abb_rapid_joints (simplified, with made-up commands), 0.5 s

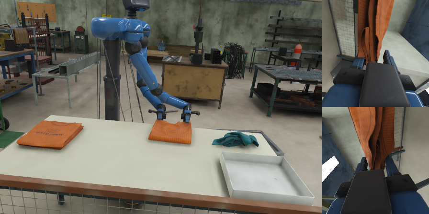R joints -25 25 41 -63 -105 -149, 500 -235 11, -1 -96 -29, 0 29 -96, 52. L joints -46 -2 71 103 -46 -24, 293 -227 13, -1 -99 -10, 0 -10 99, 52. Torso joints 686. Base. Camera 364 -1862 736, -4 94 -35, 100 6 6
T_ROB_R: MoveAbsJ [-24.7,25.3,41.1,-63.4,-104.9,-149.4], v10, fine, tool0;
T_ROB_R: g_MoveTo 51.8;
T_ROB_L: MoveAbsJ [-45.8,-1.8,70.6,102.6,-45.9,-23.9], v10, fine, tool0;
T_ROB_L: g_MoveTo 51.9;
Set_torso [685.9];
Set_base [0.0,0.0,0.0];

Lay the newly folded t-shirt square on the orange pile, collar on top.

T_ROB_R: MoveAbsJ [-25.3,25.5,41.6,-63.3,-105.7,-149.8], v20, fine, tool0;
T_ROB_R: g_MoveTo 49.6;
T_ROB_L: MoveAbsJ [-45.2,-2.6,72.2,101.7,-46.3,-22.7], v20, fine, tool0;
T_ROB_L: g_MoveTo 50.1;
Set_base [0.0,-0.2,0.0];
